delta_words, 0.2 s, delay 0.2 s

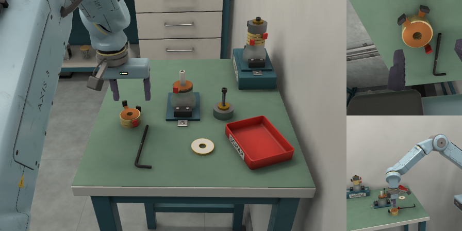R -146 426 663, 0 100 0, 100 0 -5, 63. Camera 504, -2 60 80, 100 4 0

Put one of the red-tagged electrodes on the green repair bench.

R right 84 up 41 away 21 cw 18 close 7
